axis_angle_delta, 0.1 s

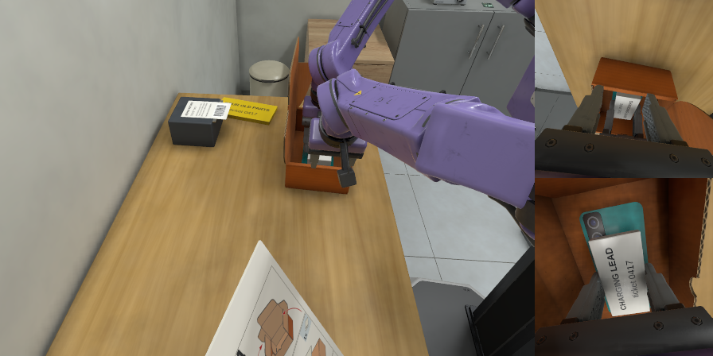R 496 -142 40, -1 0 -100, -100 -2 1, 53. L 474 -7 109, 1 -43 -90, 100 2 0, 55. Base. Camera 514 539 566, 12 -72 -69, -99 -16 0

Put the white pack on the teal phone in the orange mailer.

right position: -0.1 0.1 -1.2; gripper: 6.6
left position: -0.1 0.0 0.0
base: 0.0 0.0 0.0
